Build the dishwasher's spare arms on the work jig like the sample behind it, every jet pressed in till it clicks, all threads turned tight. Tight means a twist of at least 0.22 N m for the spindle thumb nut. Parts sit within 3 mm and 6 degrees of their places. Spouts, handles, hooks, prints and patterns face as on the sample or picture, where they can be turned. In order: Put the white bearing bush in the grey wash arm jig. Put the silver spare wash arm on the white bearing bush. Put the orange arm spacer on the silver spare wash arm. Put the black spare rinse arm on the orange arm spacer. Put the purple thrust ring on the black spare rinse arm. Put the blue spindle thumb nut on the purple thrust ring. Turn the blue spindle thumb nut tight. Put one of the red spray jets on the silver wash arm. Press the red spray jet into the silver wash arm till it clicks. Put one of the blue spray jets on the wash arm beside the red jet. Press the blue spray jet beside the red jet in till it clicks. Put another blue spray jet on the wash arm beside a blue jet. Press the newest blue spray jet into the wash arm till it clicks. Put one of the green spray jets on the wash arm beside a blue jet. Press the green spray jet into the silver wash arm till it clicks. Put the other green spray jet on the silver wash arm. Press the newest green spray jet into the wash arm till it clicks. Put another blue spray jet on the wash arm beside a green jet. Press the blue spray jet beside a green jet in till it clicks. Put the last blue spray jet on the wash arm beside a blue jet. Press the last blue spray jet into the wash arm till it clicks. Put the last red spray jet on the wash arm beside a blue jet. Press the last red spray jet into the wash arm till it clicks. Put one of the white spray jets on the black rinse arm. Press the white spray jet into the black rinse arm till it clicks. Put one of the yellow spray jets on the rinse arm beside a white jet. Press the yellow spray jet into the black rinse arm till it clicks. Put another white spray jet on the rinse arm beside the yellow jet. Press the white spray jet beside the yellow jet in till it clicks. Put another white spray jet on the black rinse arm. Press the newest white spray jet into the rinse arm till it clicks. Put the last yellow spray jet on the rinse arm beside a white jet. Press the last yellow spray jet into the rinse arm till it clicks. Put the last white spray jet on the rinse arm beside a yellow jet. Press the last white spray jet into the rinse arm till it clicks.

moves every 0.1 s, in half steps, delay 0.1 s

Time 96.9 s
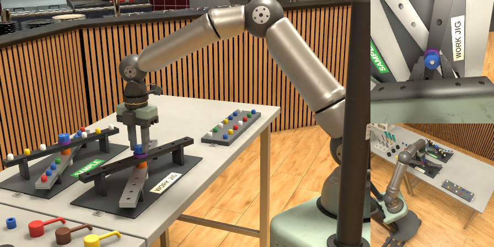C519 R463631577500600500565500424030e546540562

R500500500502600500500
R500500500500602500500
R500500500500602500500
R500500500502602500500
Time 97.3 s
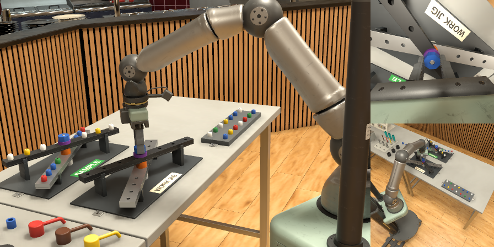C519 R463631577500600500503500400030e545539556

R500500500502602500500
R500498500502602500500
R500498500502602500500
R500498500502602500500
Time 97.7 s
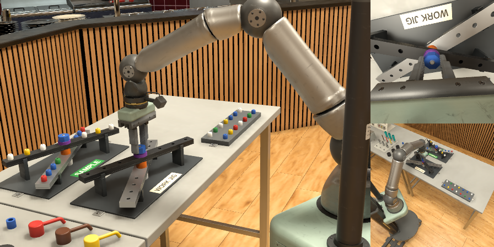C519 R463631577500600500424500435030e543539551

R500498500500602500500
R500498500500602500500
R500498500500602500500
R500498498500600500500
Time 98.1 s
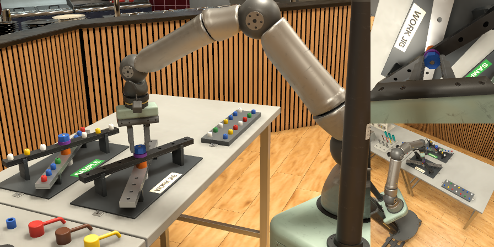C519 R463631577500600500400500498030e541539546

R500498498500600500500
R500498498500602500500
R500498500500602500500
R500498500500602500500
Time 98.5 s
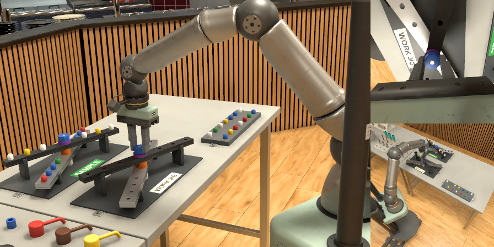C519 R463632577500600500427500569030e540539541

R500498500500602500500
R500498500500602500500
R500498500500602500500
R500498500500594500500
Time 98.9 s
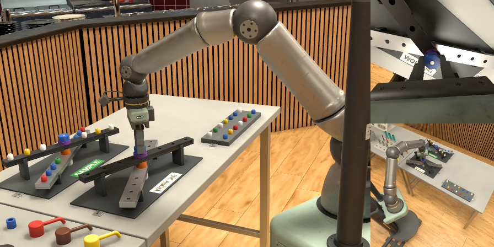C519 R463632577500600500507500600030e537540536

R500498500500558500500
R500498500500520500513
hold
hold
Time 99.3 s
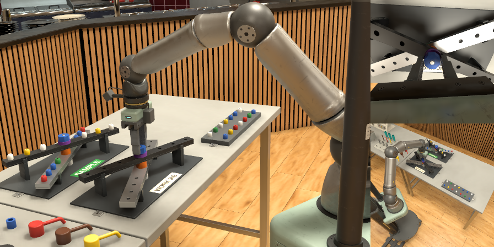C519 R463631577500600500533500595043e537541534

hold
R500500500500492500500
R500500500500456500500
R500500500500418500500
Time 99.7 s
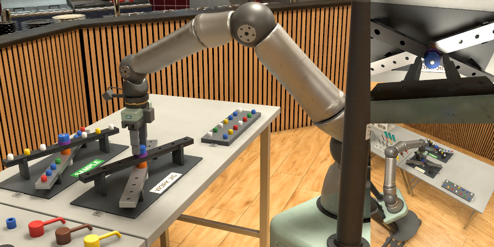C519 R463631577500600500510500600043e537540536

R500500500500402500500
R500500500500398500500
R500500500500398500500
R500500500500398498500
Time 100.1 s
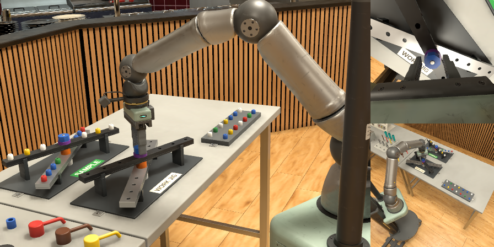C519 R463631577500600500444500583043e539539541

R500500500500398498500
R500500500500400500500
R500500500500400500500
R500500500500398500500
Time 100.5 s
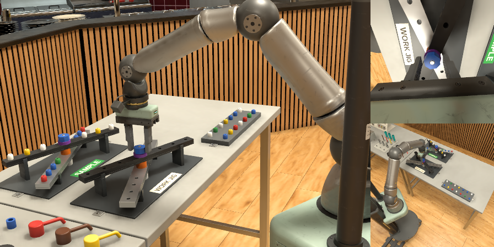C519 R463631577500600501402500520043e541539546

R500500500500398500500
R500500500500398500500
R500500500500398500500
R500500500500398498500
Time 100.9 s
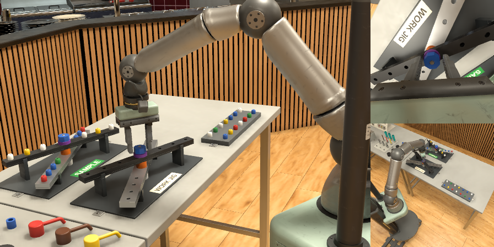C519 R463631577500600501417500444043e543538550

R500500500500398498500
R500500500498400500500
R500500500500400500500
R500500500500398500500
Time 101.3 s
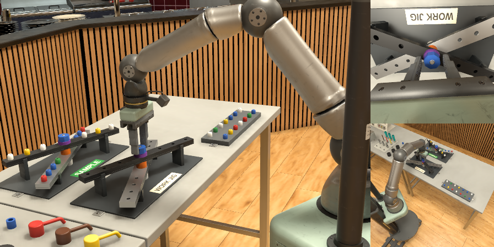C519 R463631577500600500480500402043e545539556

R500500500500398500500
R500500502500398500500
R500500498500398500500
R500500500500398500500
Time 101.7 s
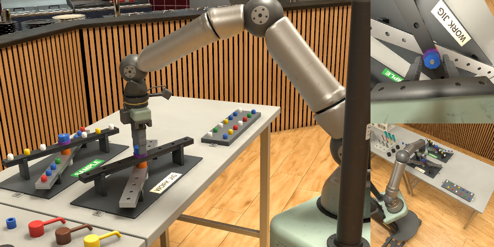C519 R463631577500600500556500417043e546540561

R500500500500398500500
R500500500500400500500
R500500500500400500500
R500500500500398500500
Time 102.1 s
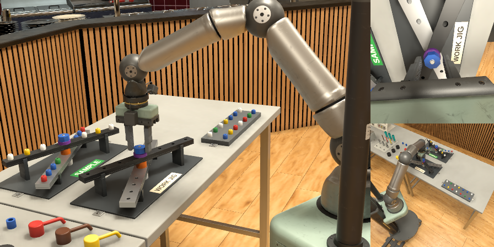C519 R463631577500600500600500490043e548541567

R500502500500398500500
R500500500500398500500
R500500500500398500500
R500500500500398500500
